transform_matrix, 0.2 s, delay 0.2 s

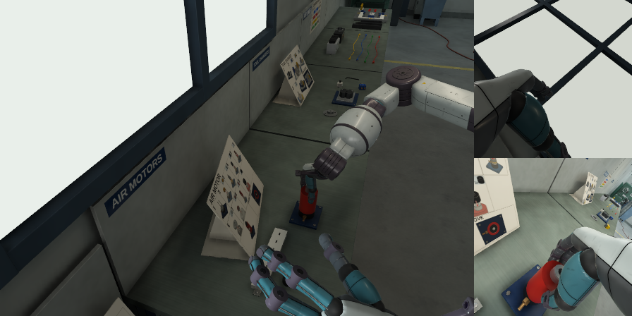R 658 -237 128, 2 0 -100, 38 -93 1, 57, tips 20 18 153, 34 95 155, 9 97 155. L 570 454 601, 79 -59 17, -50 -77 -39, 119, tips 21 14 152, 30 -130 154, 6 -130 154. Base. Camera 524 792 1003, 32 -75 -58, -93 -37 -2
right matrix: 0.925 0.378 0.018 0.658 0.378 -0.926 -0.001 -0.237 0.017 0.008 -1.000 0.128; gripper: 0.057; thumb: 0.020 0.018 0.153; index: 0.034 0.095 0.155; middle: 0.009 0.097 0.155
left matrix: -0.365 -0.498 0.787 0.570 -0.220 -0.775 -0.592 0.454 0.905 -0.389 0.173 0.601; gripper: 0.119; thumb: 0.021 0.014 0.152; index: 0.030 -0.130 0.154; middle: 0.006 -0.130 0.154
base: 0.000 0.000 0.000

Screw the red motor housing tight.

right matrix: 0.924 0.383 0.018 0.657 0.383 -0.924 -0.002 -0.237 0.016 0.008 -1.000 0.129; gripper: 0.042; thumb: 0.024 0.043 0.149; index: 0.032 0.082 0.153; middle: 0.009 0.083 0.151
left matrix: -0.366 -0.498 0.787 0.569 -0.220 -0.775 -0.593 0.455 0.904 -0.390 0.174 0.601
